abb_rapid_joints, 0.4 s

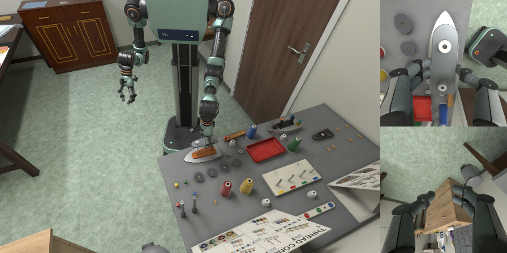R joints -15 8 138 0 -100 -64, 390 -278 188, 39 -11 -91, 36 93 5, 32, tips 0 -25 145, 12 24 147, -12 24 147. L joints 33 -5 70 -4 -103 29, 588 200 130, 0 0 -100, -89 -46 0, 42, tips 0 30 145, 12 -29 146, -12 -30 147. Torso joints 824. Base. Camera 1189 199 942, -65 -8 -76, -12 99 0
T_ROB_R: MoveAbsJ [-15.3,8.3,138.1,0.4,-99.8,-64.1], vmax, fine, tool0;
T_ROB_R: g_MoveTo 32.2;
T_ROB_R: Set_thumb [0.0,-25.2,145.1];
T_ROB_R: Set_index [11.5,24.0,146.6];
T_ROB_R: Set_middle [-11.5,24.0,146.6];
T_ROB_L: MoveAbsJ [33.5,-4.7,69.6,-4.0,-102.9,29.4], vmax, fine, tool0;
T_ROB_L: g_MoveTo 42.0;
T_ROB_L: Set_thumb [0.0,29.6,145.0];
T_ROB_L: Set_index [11.5,-28.6,146.3];
T_ROB_L: Set_middle [-11.5,-30.4,146.6];
Set_torso [824.0];
Set_base [0.0,0.0,0.0];

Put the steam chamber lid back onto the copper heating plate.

T_ROB_R: g_MoveTo 32.3;
T_ROB_R: Set_thumb [0.0,-25.5,145.2];
T_ROB_R: Set_index [11.5,24.4,146.7];
T_ROB_R: Set_middle [-11.5,24.4,146.7];
T_ROB_L: MoveAbsJ [33.2,-4.6,67.5,-3.9,-100.5,29.4], vmax, fine, tool0;
T_ROB_L: g_MoveTo 27.5;
T_ROB_L: Set_thumb [0.0,-1.4,133.0];
T_ROB_L: Set_index [11.5,-3.7,138.4];
T_ROB_L: Set_middle [-11.5,-1.5,136.6];
Set_base [0.0,-0.1,0.0];
